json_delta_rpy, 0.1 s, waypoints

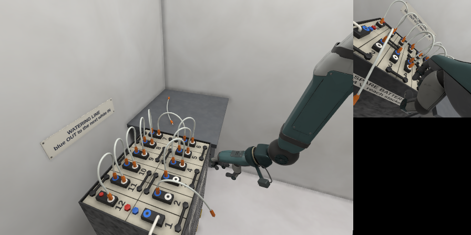R 481 175 958, 19 5 -98, 91 37 20, 16, tips 17 25 107, 17 69 107, 6 43 74. Base. Camera 229 551 1479, 70 -47 -54, -57 -82 -1

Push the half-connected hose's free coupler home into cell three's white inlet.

{"arm": {"position": {"x": -8.2, "y": 5.7, "z": -20.0}, "rotation": {"roll": 5.6, "pitch": 2.7, "yaw": -5.4}, "thumb": {"thumb_x": 0.0, "thumb_y": -0.1, "thumb_z": 0.0}, "index": {"index_x": -0.3, "index_y": 0.4, "index_z": 0.6}, "middle": {"middle_x": 0.2, "middle_y": 0.0, "middle_z": 1.7}}, "base": {"forward": 0.3, "left": 0.0, "turn_left": 0.0}}
